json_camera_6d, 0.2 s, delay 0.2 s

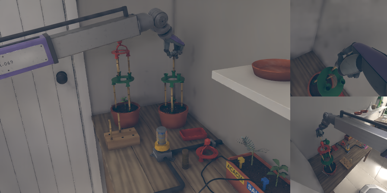R 121 -176 1268, -4 88 48, 78 -27 56, 0, tips 25 64 96, 21 92 122, 6 34 100, -8 27 81, -18 28 72. Base. Camera 639, -5 -93 -37
{"arm": {"position": [0.121, -0.176, 1.268], "rotation": [-0.620, -0.393, 0.679, 0.784, -0.269, 0.560], "gripper": 0.000, "thumb": [0.025, 0.064, 0.096], "index": [0.021, 0.092, 0.122], "middle": [0.006, 0.034, 0.100], "ring": [-0.008, 0.027, 0.081], "little": [-0.018, 0.028, 0.072]}, "base": [0.000, 0.000, 0.000]}

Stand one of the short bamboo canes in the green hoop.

{"arm": {"position": [0.121, -0.176, 1.269], "rotation": [-0.620, -0.393, 0.679, 0.784, -0.269, 0.560], "gripper": 0.000, "thumb": [0.028, 0.065, 0.095], "index": [0.021, 0.092, 0.123], "middle": [0.006, 0.034, 0.100], "ring": [-0.008, 0.026, 0.080], "little": [-0.017, 0.029, 0.072]}, "base": [0.000, 0.000, 0.000]}
